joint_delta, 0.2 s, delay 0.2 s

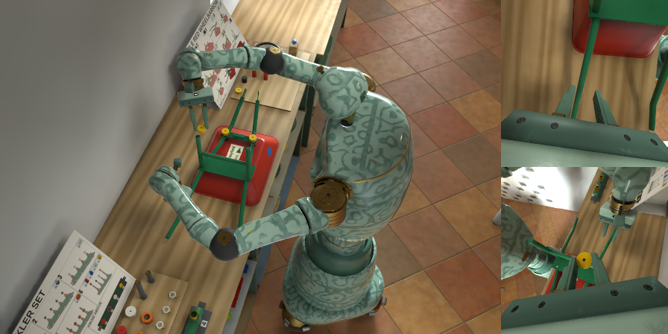R joints 111 3 -81 44 -87 115 -110, 541 53 1153, -34 56 -75, 86 51 0, 26. L joints 93 43 -84 80 -107 98 -93, 562 216 952, -5 -34 -94, -99 15 0, 34. Torso joints 291. Base. Camera 68 1038 2391, 17 -57 -80, -96 -30 0

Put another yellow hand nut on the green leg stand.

R533485493459501542473474 L513480503509497507529500 B500500500
